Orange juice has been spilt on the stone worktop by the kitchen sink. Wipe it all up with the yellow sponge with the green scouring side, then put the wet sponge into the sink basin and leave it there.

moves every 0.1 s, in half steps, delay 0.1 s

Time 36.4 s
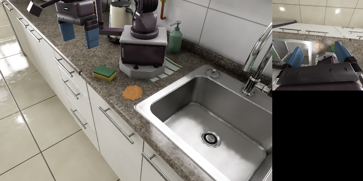C542 R466568375502599487419509559094e530499413

hold
R499504505498496501500
R495512515498488501500
R492522526498478504500
R490532534494470506500
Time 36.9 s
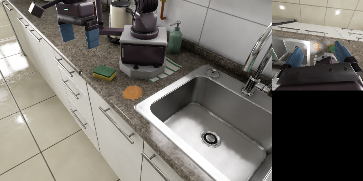C542 R465571378502599486414509551094e529498414

R488538539492466507500
R488540544491464505500
R489540545493462504500
R491540544493462504500
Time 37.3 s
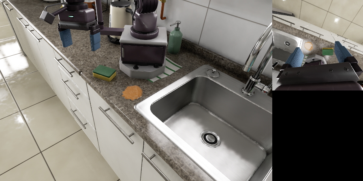C542 R462579387502598481404507526094e522494420

R493538543491462505500
R496538544490462503500
R497540543490462503500
R499540542490462503500
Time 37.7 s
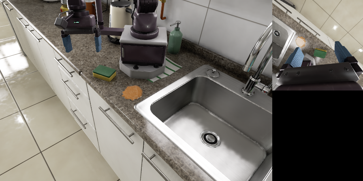C542 R461588397506597475400506498094e514492423

R499540542491462501500
R502540543491462501500
R504540542491462501500
R505540541490462499500
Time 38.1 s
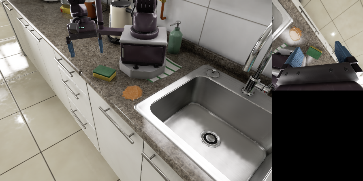C542 R462597406513595471405504470094e505494422

R508540542492462498500
R508540542492462498500
R510540541491462496500
R511540540491462496500
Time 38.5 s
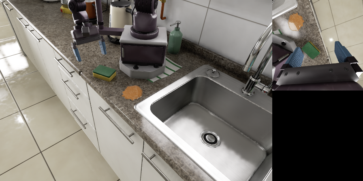C542 R463605415524592470417503444094e493499418

R513540539491462496500
R514540540493460495500
R516540539493460495500
R515540538493462495500
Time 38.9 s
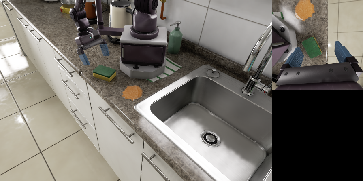C542 R467614423535589472437501423094e482506416

R515536533494466494500e460538486
R514530529497472495500
R509520520498480497500
R504512511499488498500
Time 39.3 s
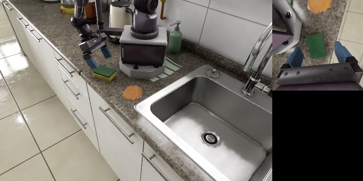C542 R469621429544587478454500411094e474513414

R503506505499494498500
hold
hold
R500502500
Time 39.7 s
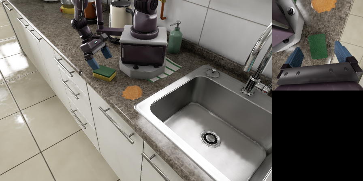C542 R470621430545586478457500410094e473514414

R503518501
R505536501
R507546500
R505548501
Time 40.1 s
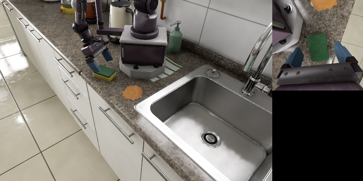C542 R471628430545586478457500410094e469519413

R503542501
R503534501
R500520500
hold
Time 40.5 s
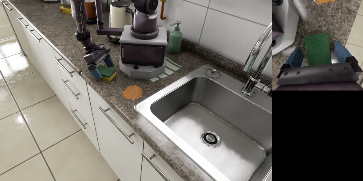C542 R471635430545586478457500410094e465525413

hold
hold
R500498500500500500460
R500500500500500500460
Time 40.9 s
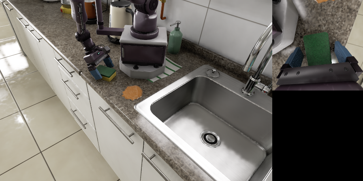C542 R471635430545586478457500410071e465525413

R500500500500500500468
hold
hold
hold
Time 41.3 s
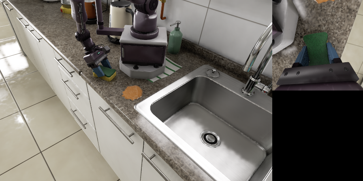C542 R471635430545586478457500410053e465525413

R507492496500498500500
R515474486500492500500
R529464474500482500500
R541466460500474500500
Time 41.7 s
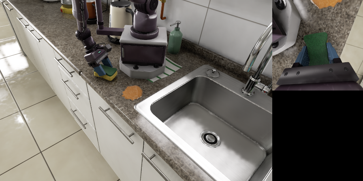C542 R474630427546587481463500407052e470520411

R552478451500470500500
R560488451500466500500
R563496457500466500500e561488467
R565500460500466500500
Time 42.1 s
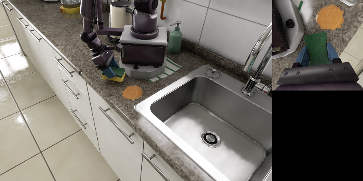C542 R487627417549587493486500401052e484514405

R565508464500466500500
R562516471500468500500
R554524478499474498500
R540530486499480498500
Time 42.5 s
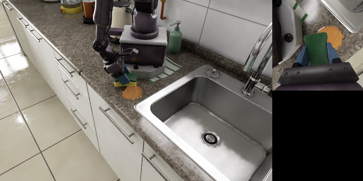C542 R500630411550587505510500400052e493516399

R524528490500488500500
R513522495500494500500
R507514496
R502508499
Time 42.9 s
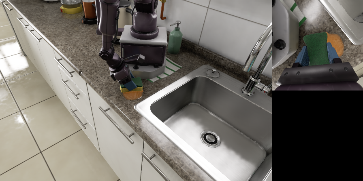C542 R504635409549587508516500401053e493520395

hold
hold
R502502499
R495502491
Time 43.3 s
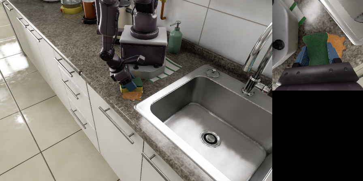C542 R504636409549587508516500401053e493520395

R484502477
R483502459
R492502447
R506502443
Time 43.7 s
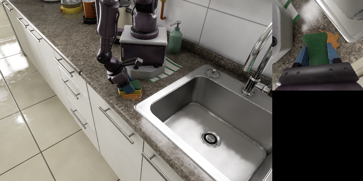C542 R501636402550586508516500401053e496521394

R518500443
R530500464
R539502500
R538502533
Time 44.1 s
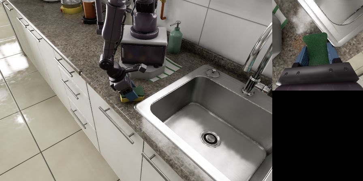C542 R507636395549587508516500401053e500520393

R523502551
R505502557e481500507
R491502561
R478502557
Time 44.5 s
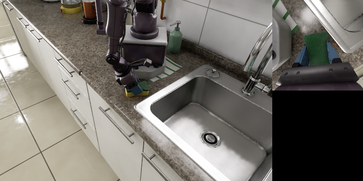C542 R509636406550587507516500401053e497520394

R464502546
R458502520
R456502488
R466502462
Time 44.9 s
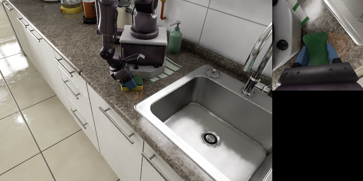C542 R500636409550586508516500401053e492521396

R483502447
R498502441
R508500438
R517500446
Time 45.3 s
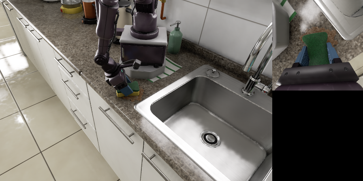C542 R500635399550586508516500401053e497521393

R527502459
R537492469498504501500
R549472474498510501500
R565458472500518500500
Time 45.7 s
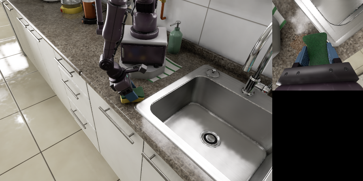C542 R508633391549587506513500401052e503518394

R579458465500524500500e554456524
R578468466499524498500e549466520
R561480474499520498500
R538490482500514500500
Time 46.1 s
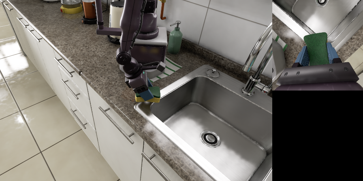C542 R523626385550587498496500400052e513511398

R517496493
hold
R500500500
hold
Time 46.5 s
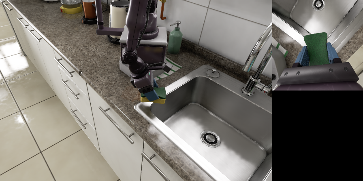C542 R525625384550587497494500400052e514510398

R510500494499504498500
R530500485500510500500
R555500471500516500500
R575498458500522500500
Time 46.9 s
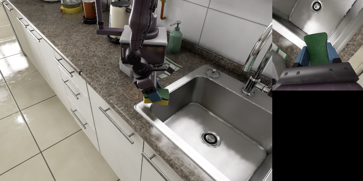C542 R532626380549587493487500401052e516510398

R586498452500528500500
R592498451500530500500
R592502451500530500500
R592510451500532500500
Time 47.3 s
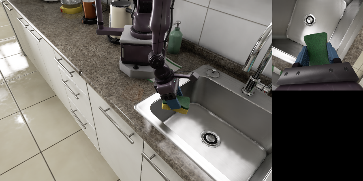C542 R551626370547587483466500406052e526511398

R589522450499534498500
R584540453499534498500
R569560460498534501500
R550578471498532501500
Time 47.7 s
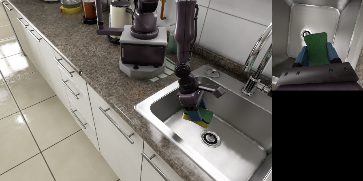C542 R569634360541587472444500417052e540520395

R528592481498528501500
R512602488498524501500
R500606493498520501500
R495604496499518498500
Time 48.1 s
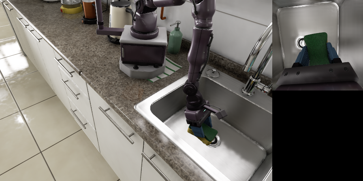C542 R573655357535587465429500429052e555540393

R495594499499516498500
R496580500498512501500
R497562499
R497546499
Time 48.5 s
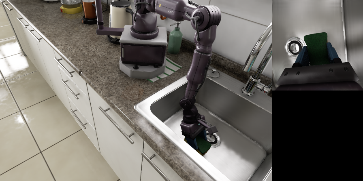C542 R573673357532587462423500436052e559557392

R497528499
hold
R500502500
hold
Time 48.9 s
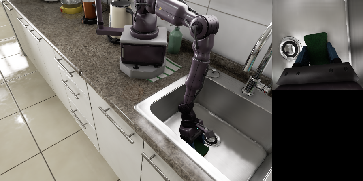C542 R572676357532587462424500436052e559561392

hold
R500500500500502500540
R500500500500502500540
R500500500500500500530
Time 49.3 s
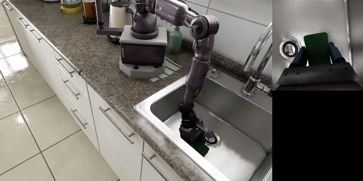C542 R572676357532587461423500436086e560561392

hold
hold
hold
R500488500
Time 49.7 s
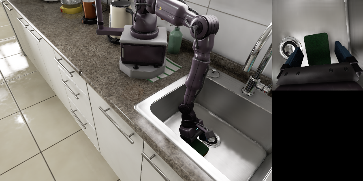C542 R572676357532587461423500436094e559561392

R500464500
R498440501
R498422501
R498410504e502414520
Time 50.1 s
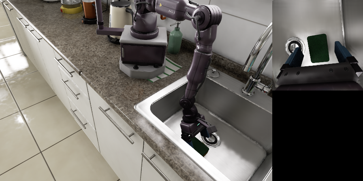C542 R572662357532586461423500436094e559549393

R496404505e499410526
R496404505e486408524
R494404506
R494408506
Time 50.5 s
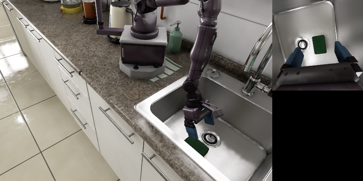C542 R571644359532586461423500436094e557530399

R494416506
R494430506
R496448505
R498470504
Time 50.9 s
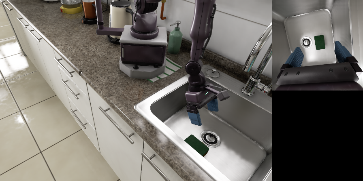C542 R570628360532587461423500436094e550516404

hold
R500498500
hold
hold
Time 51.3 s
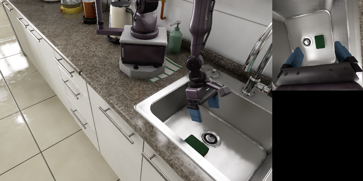C542 R570627360532587461423500436094e549514405

hold
hold
hold
hold
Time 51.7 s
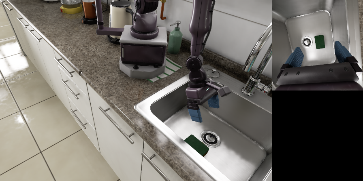C542 R570627360532587461423500436094e549514405

hold
hold
hold
hold
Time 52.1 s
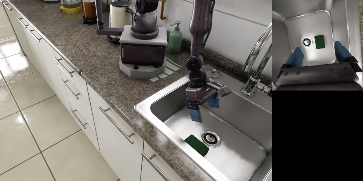C542 R570627360532587461423500436094e549514405

hold
hold
hold
hold
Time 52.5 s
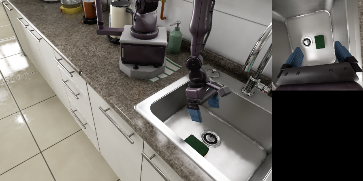C542 R570627360532587461423500436094e549514405

done
